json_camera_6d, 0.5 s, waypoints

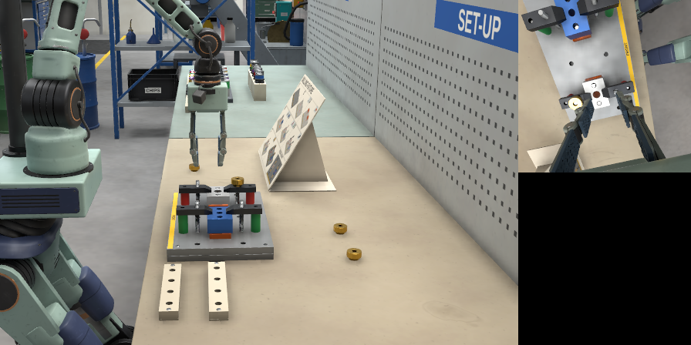R -126 -38 1750, -1 96 29, -100 2 -9, 47. Base. Camera 630, 1 -96 -29
{"arm": {"position": [-0.126, -0.038, 1.750], "rotation": [0.091, 0.290, -0.953, -0.996, 0.015, -0.090], "gripper": 0.047}, "base": [0.000, 0.000, 0.000]}

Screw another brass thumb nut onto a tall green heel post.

{"arm": {"position": [0.019, -0.004, 1.710], "rotation": [0.610, 0.238, -0.756, -0.792, 0.167, -0.587], "gripper": 0.053}, "base": [0.000, 0.000, 0.000]}
